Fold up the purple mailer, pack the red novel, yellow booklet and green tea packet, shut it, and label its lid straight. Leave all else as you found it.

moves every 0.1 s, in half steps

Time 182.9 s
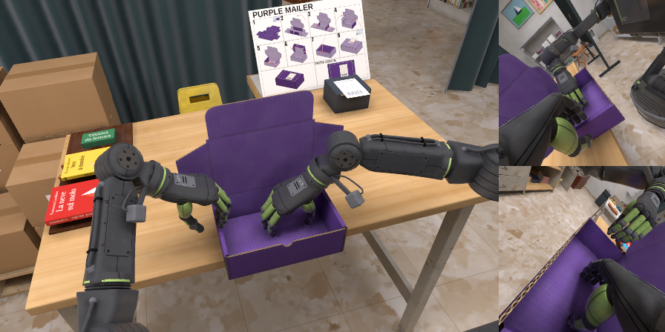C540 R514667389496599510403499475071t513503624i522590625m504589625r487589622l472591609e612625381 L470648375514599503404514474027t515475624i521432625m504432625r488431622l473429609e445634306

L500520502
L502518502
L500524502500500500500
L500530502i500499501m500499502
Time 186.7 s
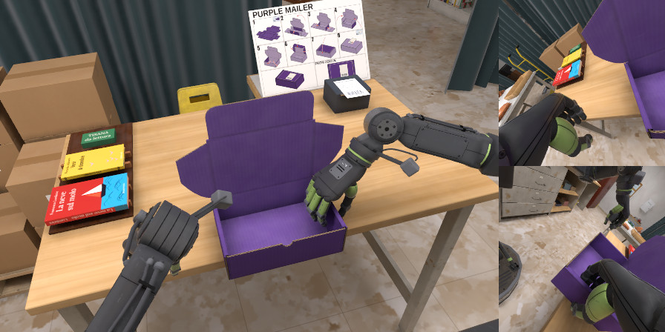C540 R537658387497600499410497457034t515522624i521572625m504571625r487572621l472574610e629626382 L452646352500600500566500425028t515475624i521432625m504432626r488431622l473429609e438625269

hold
hold
L502498498
L504498496
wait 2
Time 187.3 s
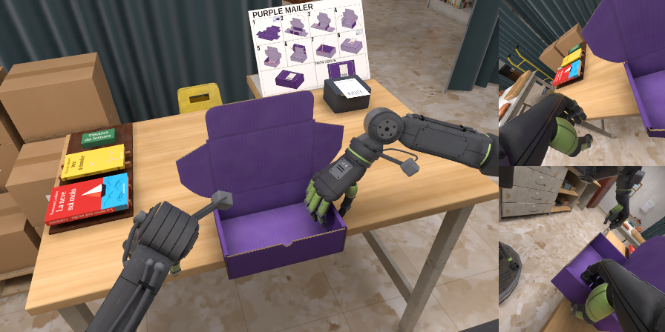C540 R537658387497600499410497457034t515522624i521572625m504571625r487572621l472574610e629626382 L452646351500600500565500424028t515475624i521432625m504432626r488431622l473429609e438625268

hold
Rt500505500i500496500m500496500r500496500l500496500
hold
Rt500505500i500496500m500495500r500496500l500496500
Rt500504500i500496500m500495500r500496500l500495500
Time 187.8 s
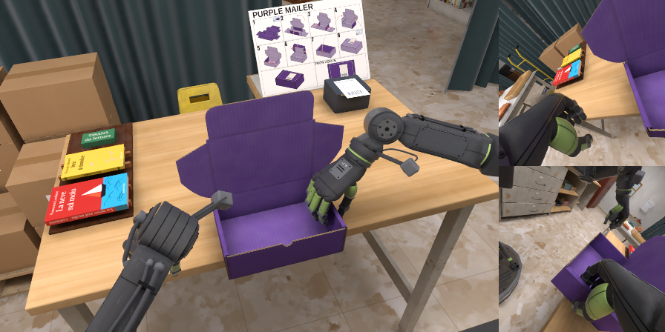C540 R537658387497600499410497457024t515527624i521567625m504566625r487567621l472570610e629626382 L452646351500600500565500424028t515475624i521432625m504432626r488431622l473429609e438625268

Rt500504500i500496500m500495500r500496500l500495500
Rt500504500i500495500m500495500r500496500l500494499
Rt500504500i500495500m500495500r500496500l500494499
Rt500504500i500495500m500495500r500496500l500494500
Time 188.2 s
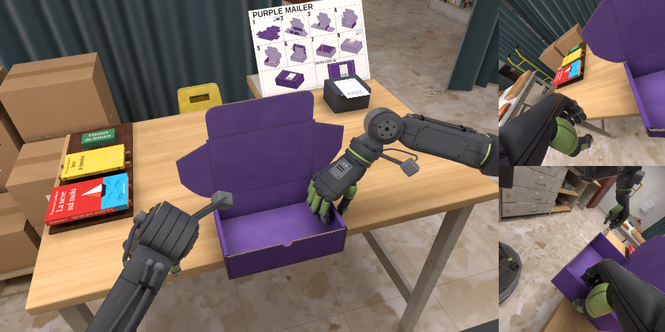C540 R537658387497600499410497457013t515532624i521561625m504560625r487562621l472562609e629626382 L452646351500600500565500424028t515475624i521432625m504432626r488431622l473429609e438625268

Rt500504500i500495500m500495500r500496500l500495500
Rt500504500i500495500m500495500r500496500l500495500
Rt500505500i500501500m500495500r500496500l500495500
Rt500500499m500495500r500496500l500495500
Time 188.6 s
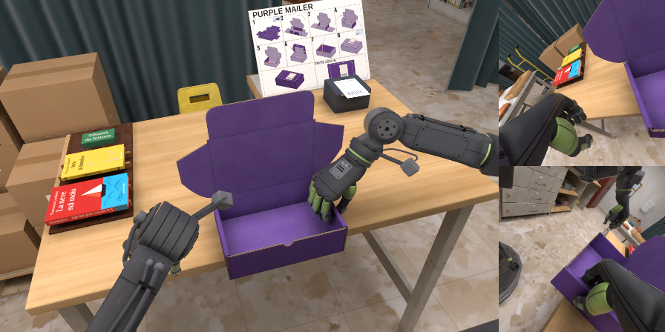C540 R537658387497600499410497457007t515535625i521559626m504555626r487557621l472556609e629626382 L452646351500600500565500424028t515475624i521432625m504432626r488431622l473429609e438625268

Rt500507498i500495499m500499499r500493500
Rt502519493i500488496m500496497
Rt503530487i499483494m501493496
Rt504532485i499482493m501491496
Rr501496498l500499500
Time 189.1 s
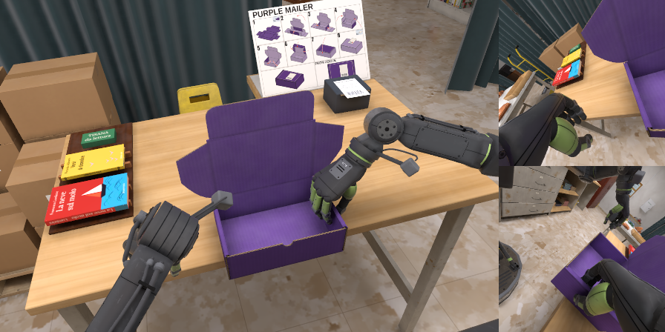C540 R537658387497600499410497457003t516538624i521558626m504555625r487552622l472553609e629626382 L452646351500600500565500424028t515475624i521432625m504432626r488431622l473429609e438625268

Rt503530486i499482492m500491495r501495498
R509498509
R523498526r501496498
R532498539
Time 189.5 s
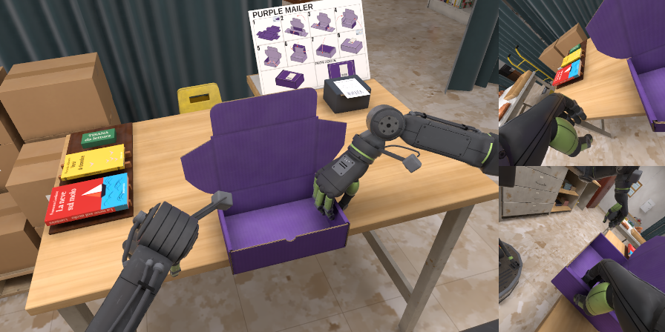C540 R540658391497600499410497457003t516537624i519557625m503554625r488551621l472552609e630627382 L452646351500600500565500424028t515475624i521432625m504432626r488431622l473429609e438625268

R535498543e516496498
R541498542e518496498
R553498541500500500500i501481492r500498499e526498497
R561498540e534502494
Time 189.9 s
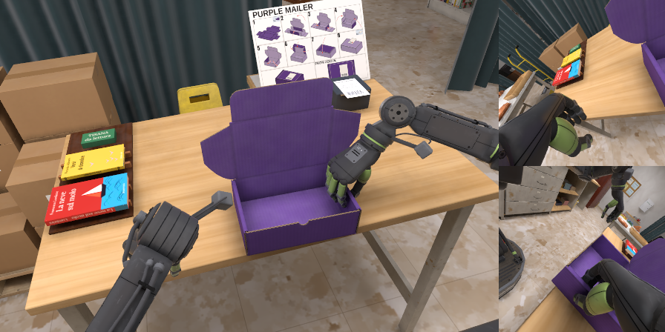C540 R549658400497600499410497457003t516537624i522557626m503554625r488551621l472552609e635627381 L452647351500600500565500424028t515475624i521432625m504432626r488431622l473429609e438625268

R566498539e534502494
R566498539e530500495
R566498537e531500493
R568498539e529498493
